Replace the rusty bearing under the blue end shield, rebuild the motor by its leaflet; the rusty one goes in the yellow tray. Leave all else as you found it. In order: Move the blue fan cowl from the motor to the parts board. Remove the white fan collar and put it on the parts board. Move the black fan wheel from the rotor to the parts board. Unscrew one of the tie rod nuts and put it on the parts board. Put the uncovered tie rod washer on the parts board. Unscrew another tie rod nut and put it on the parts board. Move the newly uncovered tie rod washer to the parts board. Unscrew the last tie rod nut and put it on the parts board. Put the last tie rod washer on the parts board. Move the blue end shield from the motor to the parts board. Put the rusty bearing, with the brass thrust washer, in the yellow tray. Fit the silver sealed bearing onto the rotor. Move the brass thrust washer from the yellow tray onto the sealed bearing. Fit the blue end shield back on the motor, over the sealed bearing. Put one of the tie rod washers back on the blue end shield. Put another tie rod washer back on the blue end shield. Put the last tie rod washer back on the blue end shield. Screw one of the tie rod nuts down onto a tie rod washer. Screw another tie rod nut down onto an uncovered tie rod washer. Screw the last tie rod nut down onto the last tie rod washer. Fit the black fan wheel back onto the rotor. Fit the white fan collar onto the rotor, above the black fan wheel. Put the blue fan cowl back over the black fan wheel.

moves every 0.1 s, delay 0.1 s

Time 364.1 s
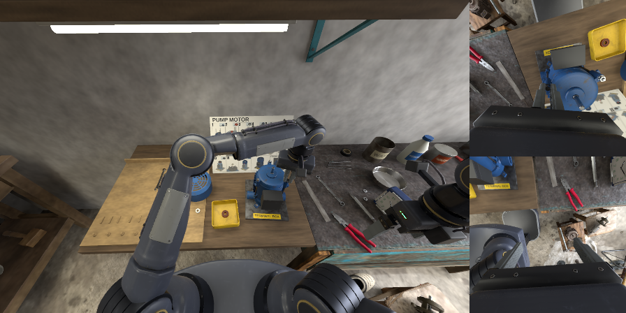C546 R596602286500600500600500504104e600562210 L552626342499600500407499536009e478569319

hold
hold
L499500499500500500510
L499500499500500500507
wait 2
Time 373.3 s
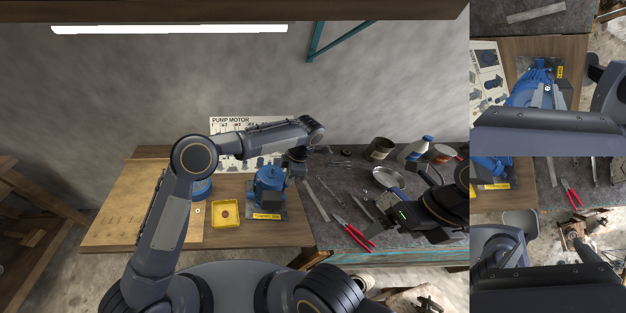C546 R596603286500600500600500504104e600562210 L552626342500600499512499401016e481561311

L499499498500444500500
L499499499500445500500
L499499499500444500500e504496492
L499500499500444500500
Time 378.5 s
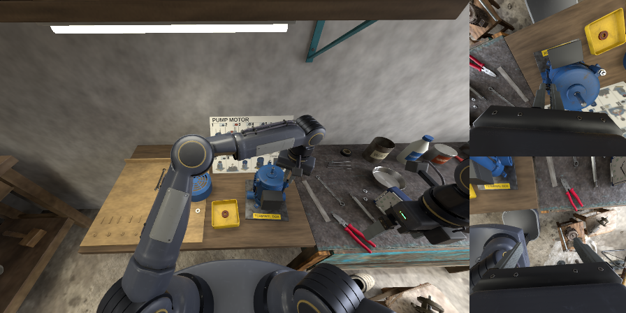C546 R596603286500600500600500504104e600562210 L552626342499600500409499541009e478570319

L499499498500500499510
L499499498500500500507
L499499498500500500500
hold
L498499499
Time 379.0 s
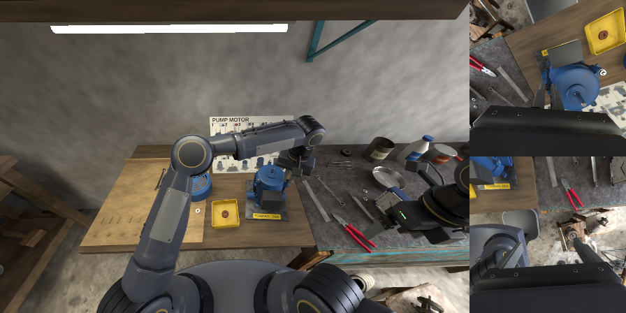C546 R596603286500600500600500504104e600562210 L552626342500600500409500541016e477569319

hold
L499500500500496500500
L499500499500478500500
L499499499500457500500
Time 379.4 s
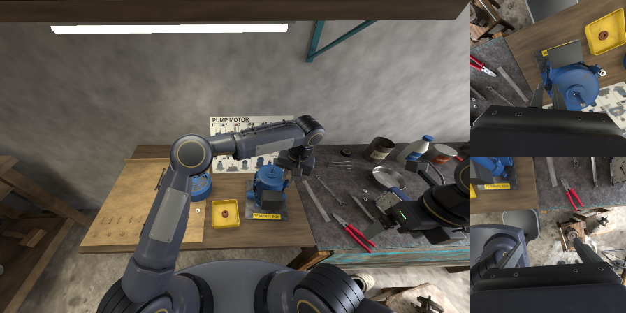C546 R596603286500600500600500504104e600562210 L552627342500600500407500536016e478569319

L499499499500446500500
L499499499500444500500e503494494
L499499498500444500500
L499499499500444500500
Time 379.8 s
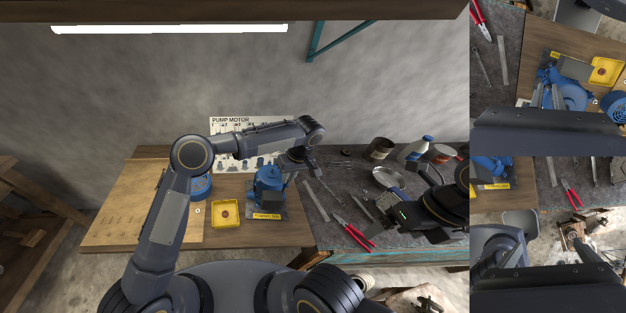C546 R596602286500600500600500504104e600562210 L552627342500600500407500462016e478566316

L499499499500444500500
L499499499500444500500
L499499499500445500500e504494494
L499499499500444500500
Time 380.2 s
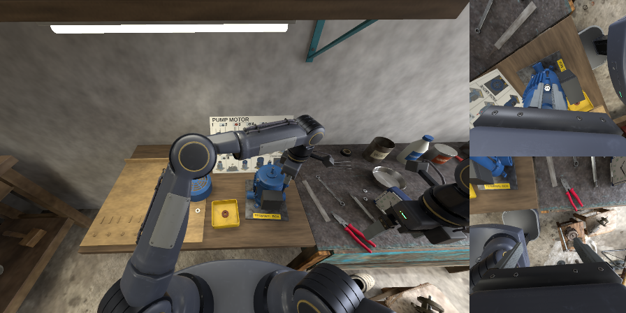C546 R596602286500600500600500504104e600562210 L552626342500600499463500407016e480562313

L499499499500444501500
L499499499500444501500
L499499499500444500500
L499499499501444500500
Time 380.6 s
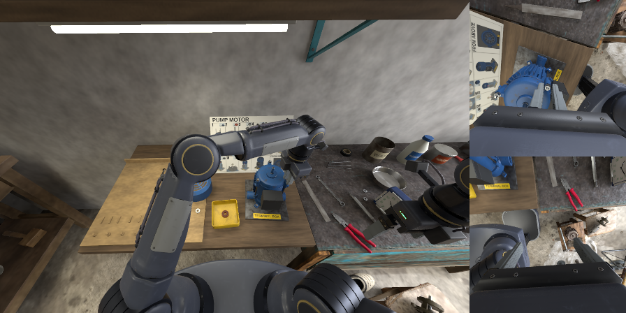C546 R596603286500600500600500504104e600562210 L552626342500600499541500409016e482559309

L499499499500444500500e504495493
L499499499500443500500
L498500500500443500500
L499500498500443500500
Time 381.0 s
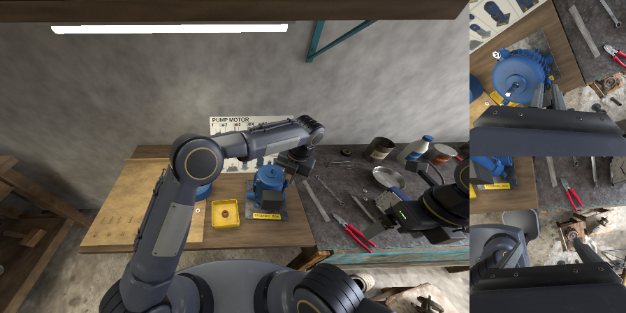C546 R596603286500600500600500504104e600562210 L552626342500600500594500466016e484557306

L499499499500444500500
L499499499500444500500
L499499499501444500500
L499499499501444500500
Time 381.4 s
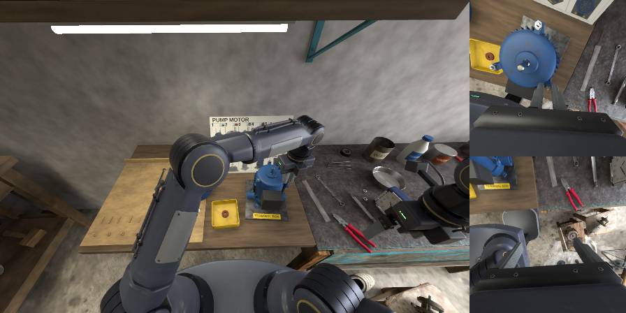C546 R596603286500600500600500504104e600562210 L552627342500600500589500545016e487555301

L499499499500445500500e506498492
L499499499500444500500
L498500500500444500500
L499499499500448500500
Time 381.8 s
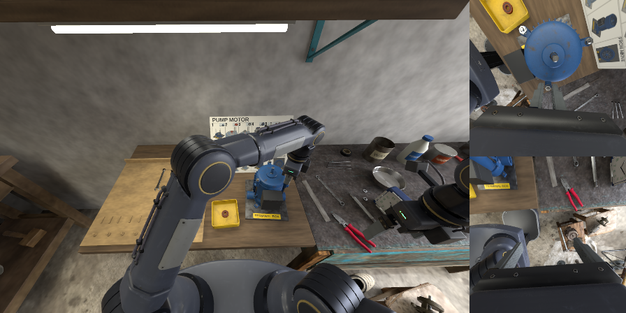C546 R596602286500600500600500504104e600562210 L552626342500600500529500596016e490553297

L499499499500467500500
L499499499500486500500
hold
L499500499501500500484
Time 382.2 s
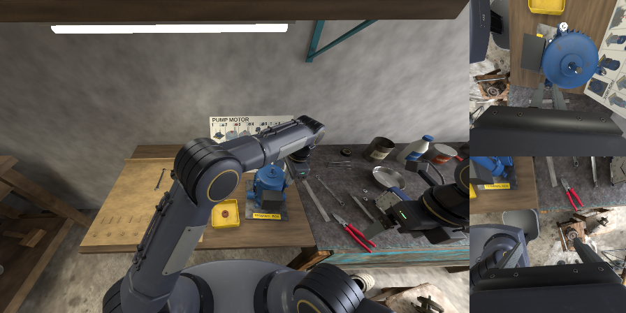C546 R596602286500600500600500504104e600562210 L552626342500600500490500599016e491553296

hold
L499499499
hold
L499499499500504500500
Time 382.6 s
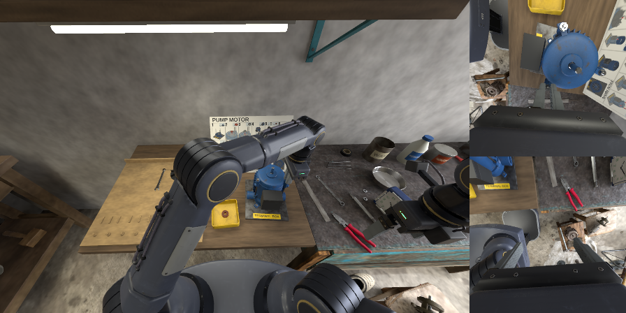C546 R596603286500600500600500504104e600562210 L552627342500600501490499599009e491553295

L499499499500523500500
L499499499500543500500
L499499499499554500500
L499499499499555500500
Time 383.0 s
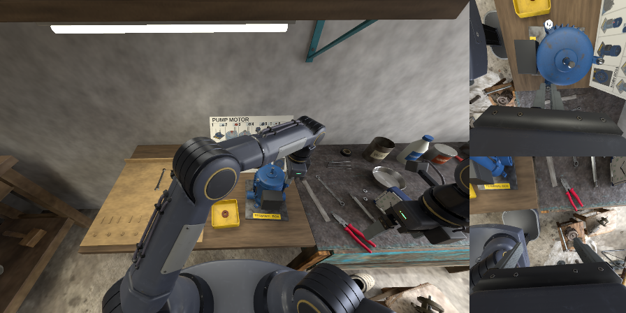C546 R596602286500600500600500504104e600562210 L552627342500600501530499595009e489554298

L499499499499556500500
L499499499500555499500e490505513
L499499499500556499500
L499499499500557499500
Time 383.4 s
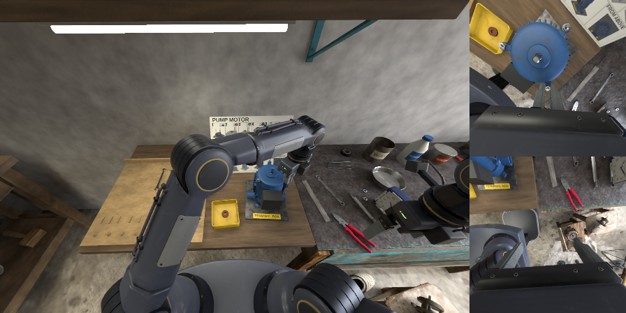C546 R596602286500600500600500504104e600562210 L552626342500600500589500545009e485555303

L499499499500556500500
L499499499500556500500
L499499499500557500500
L499499499500556500500
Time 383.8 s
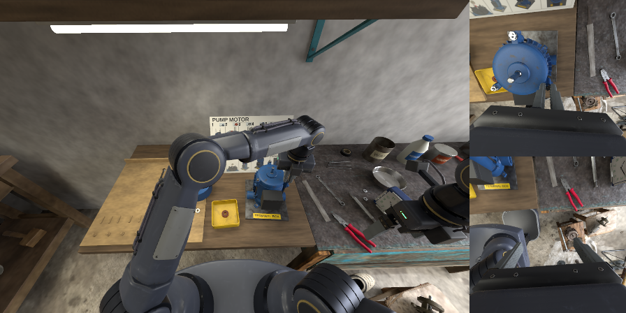C546 R596602286500600500600500504104e600562210 L552626342500600500594500466009e483557307

L499499499500556500500
L499499499500556500500
L499499499500557500500e495509512
L499499499500555500500
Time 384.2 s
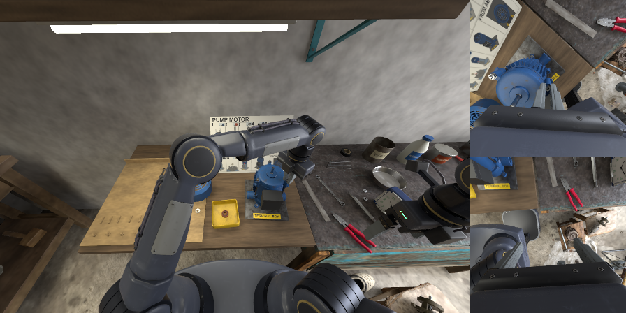C546 R596602286500600500600500504104e600562210 L552626342500600500541500409009e481560311

L499499499500556500500
L499499499500556500500
L499499499499556500500
L499499499499556500500
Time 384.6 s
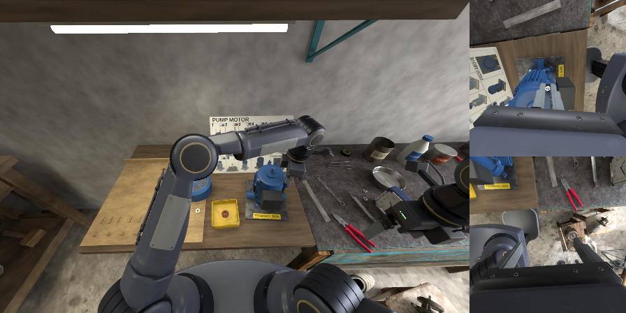C546 R596603286500600500600500504104e600562210 L552627342499600500463500407009e480564314

L499499499500556499500
L499499499500556499500
L499499499500556500500e497511509
L499499499500556500500
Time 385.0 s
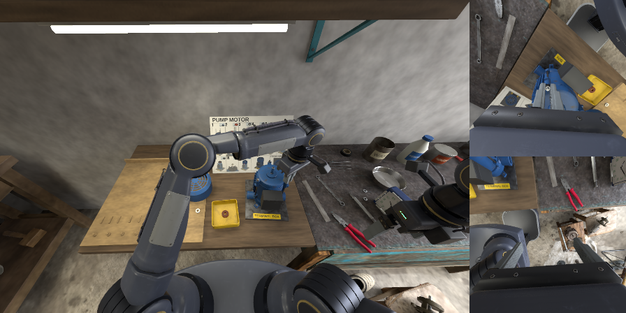C546 R596603286500600500600500504104e600562210 L552627342500600500407500463009e478567317

L499499499500556500500
L499499499500553500500
L499499499500533499500
L499499499500513499500
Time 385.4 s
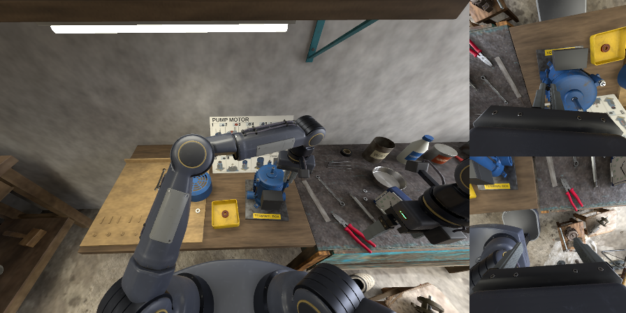C546 R596602286500600500600500504104e600562210 L552627342499600500407499537009e477570320

L499499499500502500500
hold
hold
L499499499500500500510
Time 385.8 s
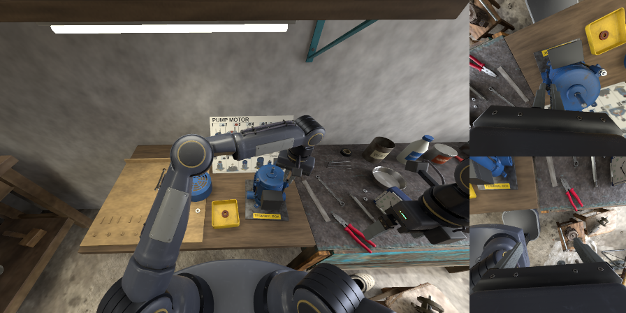C546 R596602286500600500600500504104e600562210 L552627342500600500409500541009e477570320

L499499499500500500507
hold
hold
L499499498500497500500
L499499498500478500500
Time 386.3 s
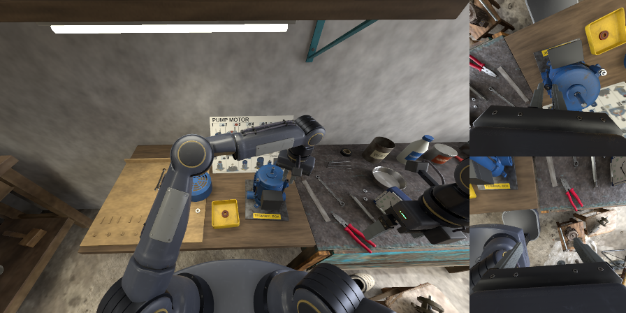C546 R596603286500600500600500504104e600562210 L552627342500600500409500541016e477570320

L499499499500457500500
L498499499500445500500e502494495
L499499499500445500500
L499499499500445500500
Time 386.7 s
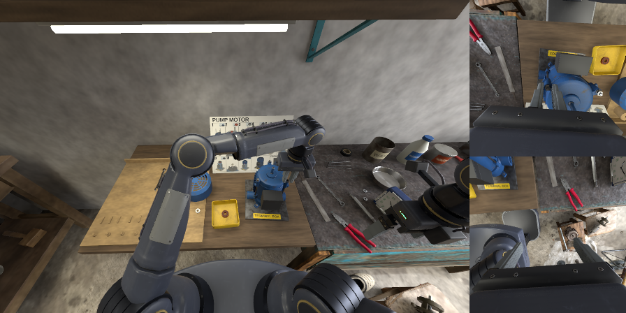C546 R596602286500600500600500504104e600562210 L552626342500600500402500481016e478567317

L499499499501444500500
L499499499500444500500
L499499498500444500500
L499499499500444500500e504494494
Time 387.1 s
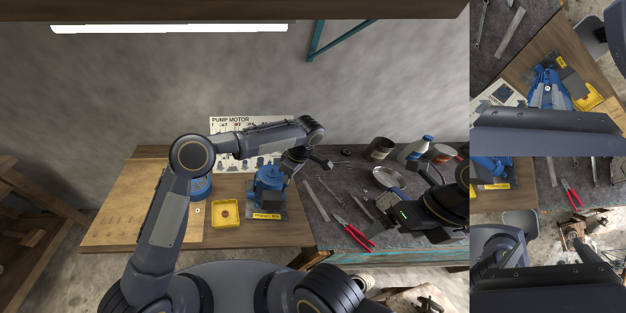C546 R596602286500600500600500504104e600562210 L552626342500600500444500417016e479563314

L499499499500443500500
L499499499500443500500
L499499499500444500500
L499500499500445500500
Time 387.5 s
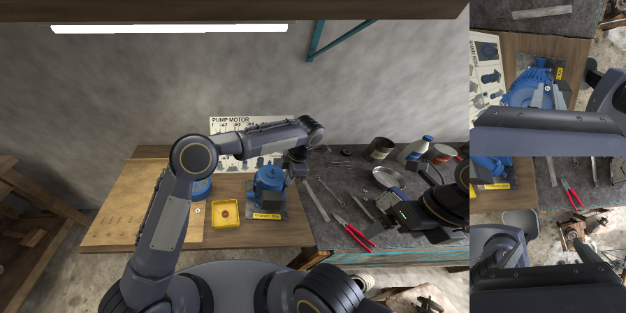C546 R596602286500600500600500504104e600562210 L552627342500600500523500403016e481560310

L498499499500445500500
L499499499500444500500
L499499499500444500500e505496493
L499500499500444500500
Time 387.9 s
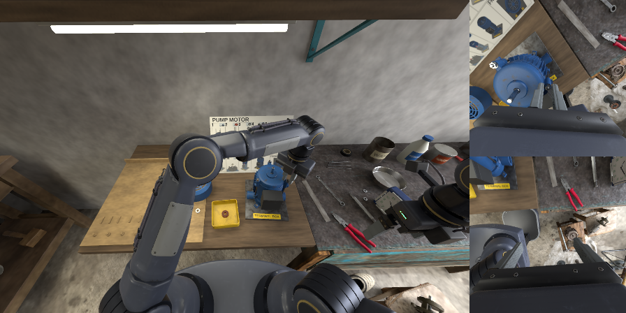C546 R596602286500600500600500504104e600562210 L552627342500600500586500448016e483558307

L498499499500444500500
L499499499500443500500
L499499499500444500500
L499499499500444500500
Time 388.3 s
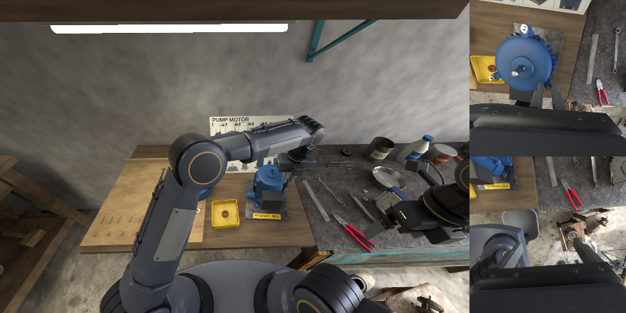C546 R596602286500600500600500504104e600562210 L552627342500600500597500526016e486555303

L499499499500443500500
L499499499500444500500
L499499499501444500500
L499499499501445500500e506498492
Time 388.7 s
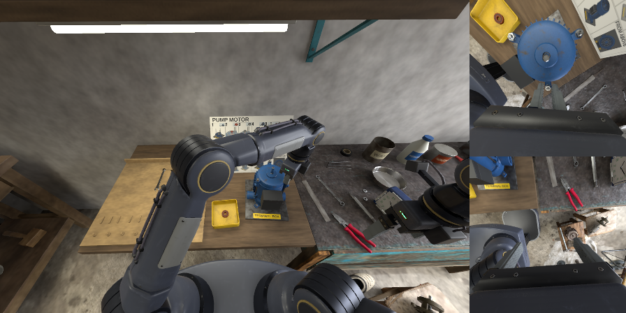C546 R596602286500600500600500504104e600562210 L552627342500600500556500583016e488554299

L499500499500447500500
L499500500500466500500
L499499499
hold
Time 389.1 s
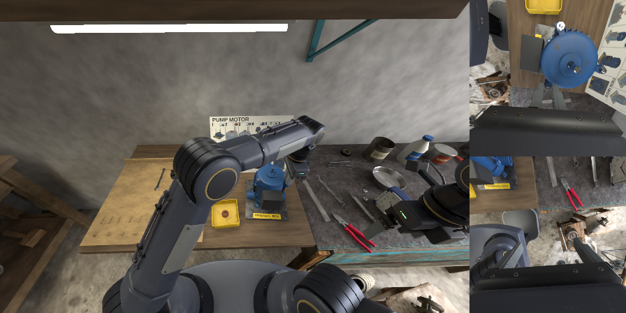C546 R596602286500600500600500504104e600562210 L552626342500600500490500599016e491553296

L498499499500500500484
hold
hold
hold
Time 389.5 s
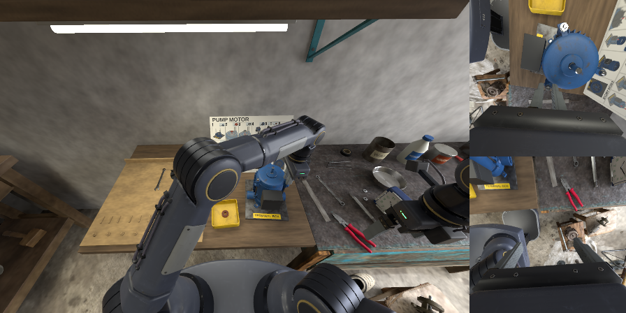C546 R596602286500600500600500504104e600562210 L552626342500600500490500599009e491553296

L499500499500504500500
L499500499500523500500
L499500499500543499500
L499500499500553499500
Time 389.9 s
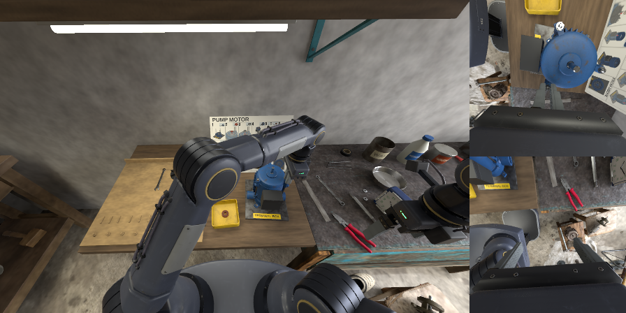C546 R596602286500600500600500504104e600562210 L552626343500600500511500599009e489553298

L499500499500556500500
L499500498500557500500
L499500498500556500500
L499500498499556500500
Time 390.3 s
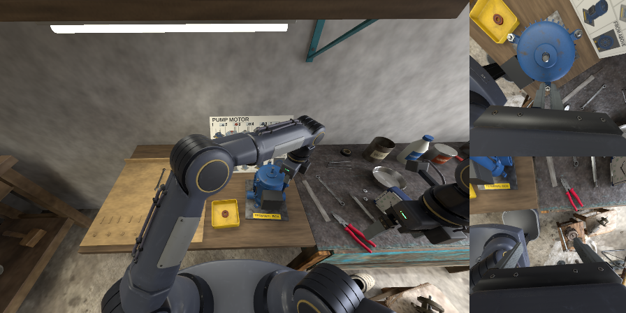C546 R596602286500600500600500504104e600562210 L552626343500600501579499562009e486554301

L499500498499556500500
L499500498500555500500
L499500498500556500500e493507513
L499500498500556500500
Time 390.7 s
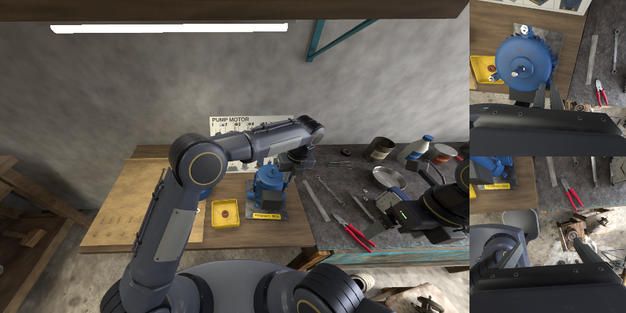C546 R596602286500600500600500504104e600562210 L552626343500600501599500486009e483557306

L499499498499556500500
L499499498499556500500
L498499498500557500500
L498499498500556500500
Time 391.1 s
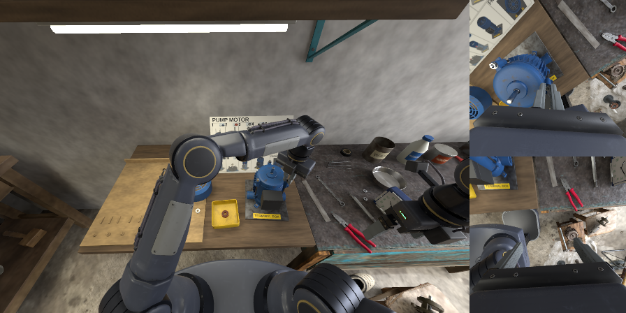C546 R596603286500600500600500504104e600562210 L552627342500600500558500419009e481560310

L498499498500556500500
L498499498500557500500
L498499498500556500500
L498499499500556500500e497510510
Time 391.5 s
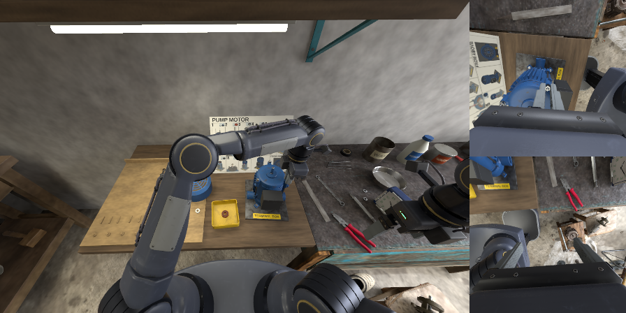C546 R596603286500600500600500504104e600562210 L552627342500600500482500402009e479562313

L498499499500556500500
L498499499500557500500
L498499499500556500500
L498499499500556500500
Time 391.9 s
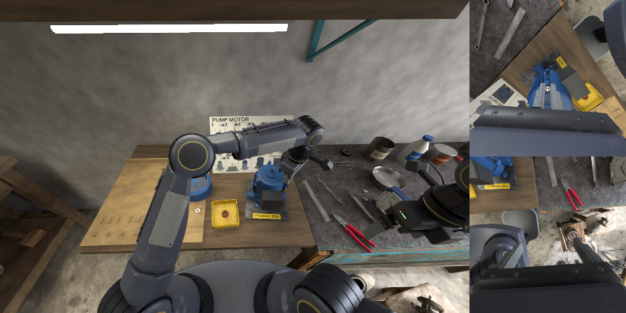C546 R596602286500600500600500504104e600562210 L552627342500600500417500445009e478566316

L498499499500557500500e499510508
L499499499500556500500
L499499499500552500500
L499499499500535500500
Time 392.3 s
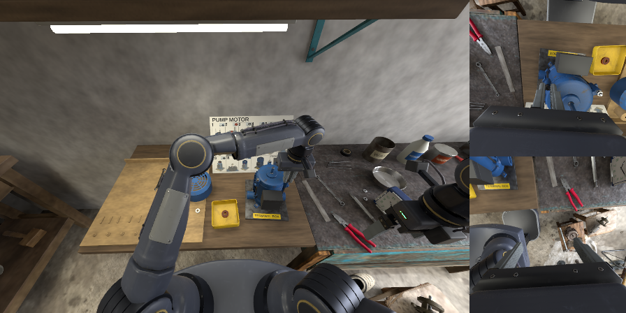C546 R596602286500600500600500504104e600562210 L552627342500600500402500520010e477569319

L499499499500515500500
hold
hold
L499500499500500500510
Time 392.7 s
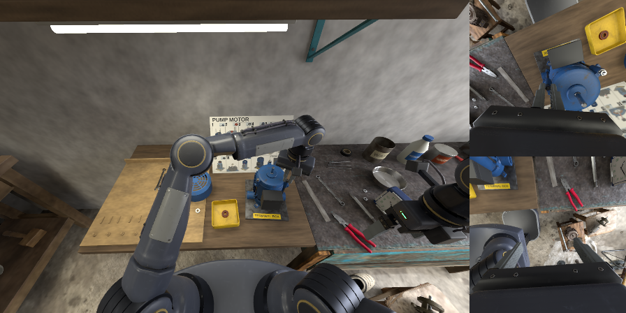C546 R596602286500600500600500504104e600562210 L552627342500600500409500542010e477570320

L499500499500500500508
hold
hold
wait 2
L499497498
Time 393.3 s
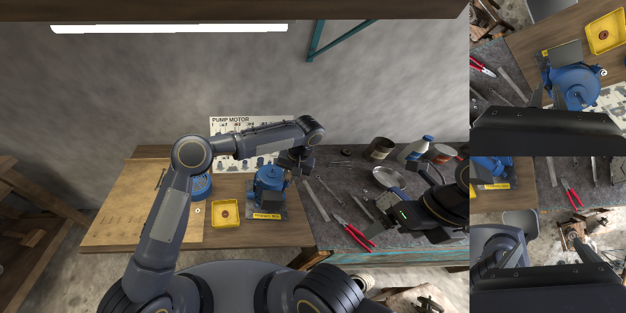C546 R596602286500600500600500504104e600562210 L552627342500600500409500541018e477570320

L499487498
L498475499501499500515
L492463502501494500500
L482458505500487500500
